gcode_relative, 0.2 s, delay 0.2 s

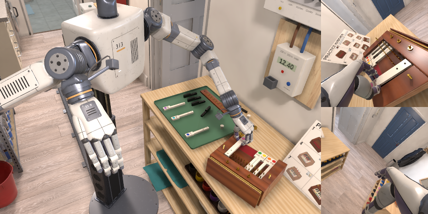R 390 -410 577, 0 0 -100, 94 -34 0, 96, tips 15 -12 123, 21 106 124, 4 106 125, -13 107 122, -28 104 102. L 569 282 128, 4 8 -100, -97 22 -2, 18, tips 15 -29 124, 24 -61 125, 7 -62 125, -10 -43 56, -22 -42 51. Base. Camera 741 -711 1056, -43 66 -61, 84 55 0

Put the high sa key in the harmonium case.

T2 G91 G1 X0.0 Y0.0 Z0.0 A0.0 B0.0 C0.0 S24.7
T2 M100 (thumb) -0.6 6.8 1.0
T2 M100 (index) 1.1 -5.0 0.6
T2 M100 (middle) -0.1 -5.4 0.7
